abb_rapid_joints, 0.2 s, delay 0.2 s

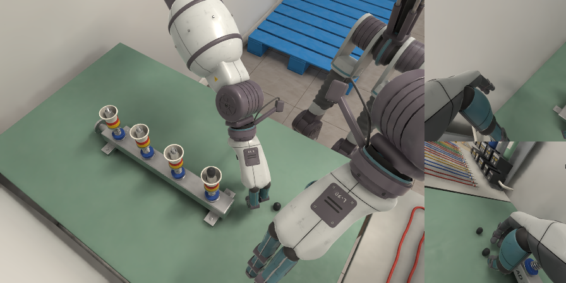R joints 101 30 -116 106 51 -31 37, 606 64 48, 1 -1 -100, 50 87 -1, 30, tips 21 32 153, 34 83 155, 9 83 154. L joints 66 43 -34 112 43 -95 39, 730 242 322, 0 0 -100, -100 0 0, 119, tips 21 13 152, 30 -130 154, 6 -130 154. Torso joints 523. Base. Camera 900 271 794, -35 -43 -83, -77 64 -2
T_ROB_R: MoveAbsJ [100.8,30.2,-116.3,106.0,51.3,-31.2,37.4], vmax, fine, tool0;
T_ROB_R: g_MoveTo 30.4;
T_ROB_R: Set_thumb [21.4,32.1,153.0];
T_ROB_R: Set_index [33.5,82.6,154.5];
T_ROB_R: Set_middle [8.9,83.1,154.3];
T_ROB_L: MoveAbsJ [66.0,43.1,-33.8,111.7,42.6,-94.9,39.2], vmax, fine, tool0;
T_ROB_L: g_MoveTo 119.0;
T_ROB_L: Set_thumb [21.3,13.5,151.9];
T_ROB_L: Set_index [30.0,-129.6,153.6];
T_ROB_L: Set_middle [5.8,-130.1,154.5];
Set_torso [522.6];
Set_base [0.0,0.0,0.0];

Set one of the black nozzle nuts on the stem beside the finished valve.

T_ROB_R: MoveAbsJ [97.3,29.8,-115.4,105.3,47.3,-31.6,39.0], vmax, fine, tool0;
T_ROB_R: g_MoveTo 15.8;
T_ROB_R: Set_thumb [21.5,37.7,153.1];
T_ROB_R: Set_index [33.5,73.8,154.6];
T_ROB_R: Set_middle [8.9,74.3,154.4];
T_ROB_L: MoveAbsJ [66.1,43.1,-33.8,111.8,42.6,-94.9,39.2], vmax, fine, tool0;
Set_base [-0.1,-0.1,0.0];
